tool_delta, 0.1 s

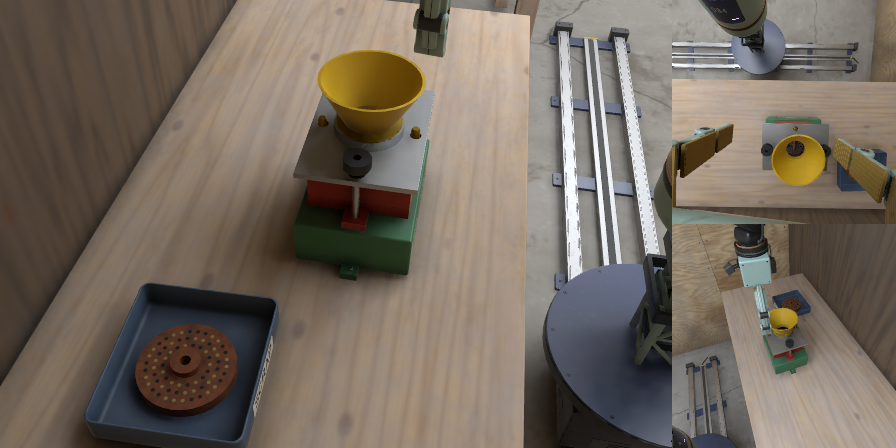R 136 419 759, 0 100 0, -32 0 -95, 176. Camera 1555, 1 72 70, 100 -1 0

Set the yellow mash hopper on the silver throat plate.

done
